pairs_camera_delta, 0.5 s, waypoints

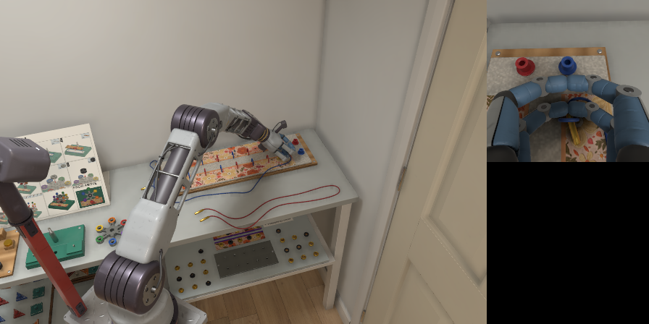R 186 -39 1608, 72 39 58, 26 62 -74, 0, tips 18 -6 129, 18 5 130, -18 7 131, -18 -7 131. Camera 1082, -5 -75 -66

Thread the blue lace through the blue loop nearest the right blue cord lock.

position x=-1 y=-8 z=-8 rotation rx=+0.0 ry=-0.1 rz=+0.0 grip=+16 thumb thumb_x=+0 thumb_y=-9 thumb_z=+2 index index_x=+0 index_y=+10 index_z=+0 middle middle_x=+0 middle_y=+10 middle_z=+0 ring ring_x=+0 ring_y=-9 ring_z=+0
